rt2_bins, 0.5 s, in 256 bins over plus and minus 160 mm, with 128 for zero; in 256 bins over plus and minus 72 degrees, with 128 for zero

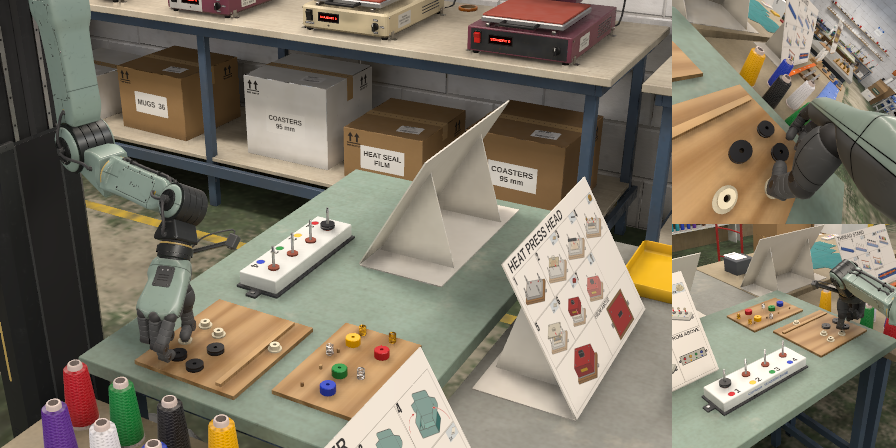R 492 -191 21, 1 0 -100, 31 -95 0, 25, tips 22 25 129, 22 87 130, 8 53 90, -14 49 80. Base. Camera 1587 -1248 988, -52 74 -43, 82 57 -2

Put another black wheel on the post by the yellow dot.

0 128 128 126 128 128 95 199 128 128 128 128 128 128 128 128 128 128 128 128 128 128 128
